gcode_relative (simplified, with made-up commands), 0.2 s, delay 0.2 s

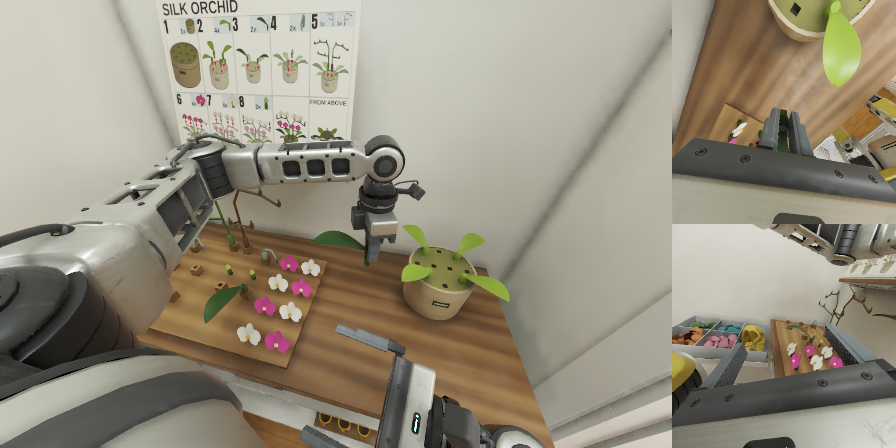R 202 125 180, -24 97 2, 89 21 42, 110. L 444 193 181, 1 0 -100, -74 -67 0, 14. Base. Head 35 36. Camera 111 51 518, 66 47 -59, 58 -82 0

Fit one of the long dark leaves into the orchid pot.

T2 G91 G1 X33.1 Y-29.5 Z-2.3 A-0.1 B-0.4 C-7.4 S0.3
